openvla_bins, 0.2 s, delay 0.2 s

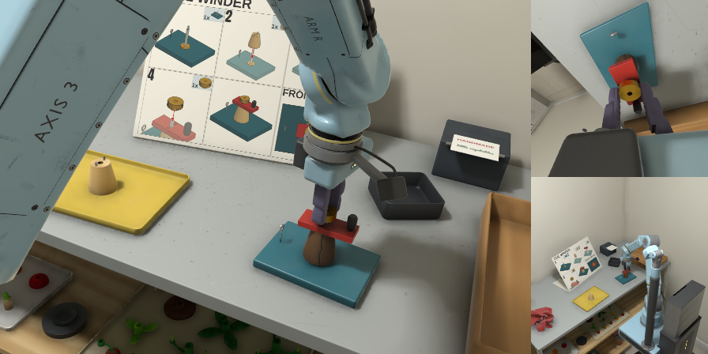R 73 45 647, -8 85 52, 59 -38 71, 26. Base. Camera 1287, 7 -85 -52

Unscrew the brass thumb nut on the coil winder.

128 128 128 130 120 121 1 128 128 128
